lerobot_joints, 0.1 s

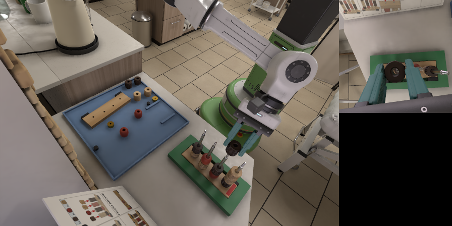R joints 1 90 -112 125 48 -82 -69, 691 383 948, 46 19 -86, 38 -92 0, 33. Torso joints 432. Base. Camera 1004 497 1366, -38 -52 -77, -88 47 11
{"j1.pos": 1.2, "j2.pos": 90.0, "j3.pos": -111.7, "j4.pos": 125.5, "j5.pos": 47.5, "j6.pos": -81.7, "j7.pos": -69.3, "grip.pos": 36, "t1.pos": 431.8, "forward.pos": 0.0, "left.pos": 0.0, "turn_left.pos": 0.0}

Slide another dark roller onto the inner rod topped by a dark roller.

{"j1.pos": 1.1, "j2.pos": 89.2, "j3.pos": -112.6, "j4.pos": 124.9, "j5.pos": 46.3, "j6.pos": -81.3, "j7.pos": -69.2, "grip.pos": 25, "t1.pos": 431.8, "forward.pos": 0.2, "left.pos": 0.1, "turn_left.pos": 0.0}
